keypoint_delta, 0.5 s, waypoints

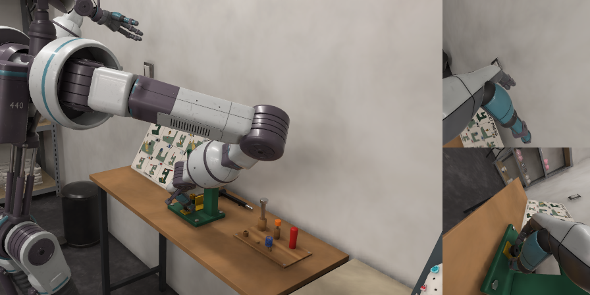R -92 791 1570, 38 85 37, -62 -6 78, 23, tips 22 28 153, 22 88 155, 9 54 92. L -364 193 2081, 96 27 -9, 4 -44 -90, 119, tips 21 14 152, 30 -130 154, 6 -130 154. Base. Camera 837, 2 33 94, 100 -5 0

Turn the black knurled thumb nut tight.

R506499479502500497497499504t500500500i500500500m500500500 L500499500t500500500m500500500 B500500500
